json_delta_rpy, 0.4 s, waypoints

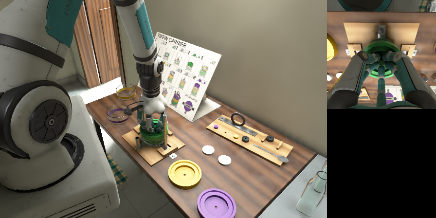R 389 262 826, 0 0 -100, 66 75 0, 21, tips 0 -19 146, 17 -6 146, 11 15 146, -11 15 146, -18 -6 146. Base. Camera 132 -368 1384, 35 74 -57, 89 -45 -3

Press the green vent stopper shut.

{"arm": {"position": {"x": 0.2, "y": -0.5, "z": 11.6}, "thumb": {"thumb_x": 0.0, "thumb_y": -0.3, "thumb_z": 0.0}, "index": {"index_x": 0.7, "index_y": 0.2, "index_z": 0.0}, "middle": {"middle_x": 0.0, "middle_y": 1.0, "middle_z": 0.1}, "ring": {"ring_x": -0.8, "ring_y": 1.3, "ring_z": 0.0}, "little": {"little_x": -0.6, "little_y": -0.2, "little_z": 0.0}}}
